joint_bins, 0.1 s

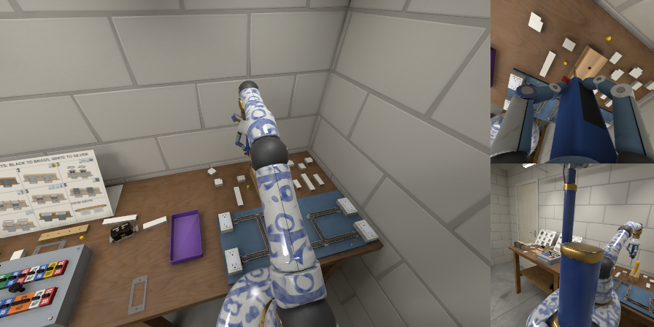R joints 1 53 -9 38 7 91 83, 665 -53 1110, -3 -1 -100, 0 -100 1, 32, tips 0 -17 143, 24 13 145, -27 7 145. Torso joints 593. Base. Camera 21 129 1624, 72 -18 -67, -25 -97 0

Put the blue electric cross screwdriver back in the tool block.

128 128 128 127 128 128 128 30 128 127 128 128 128 128 128 128 129 128 129 117 128
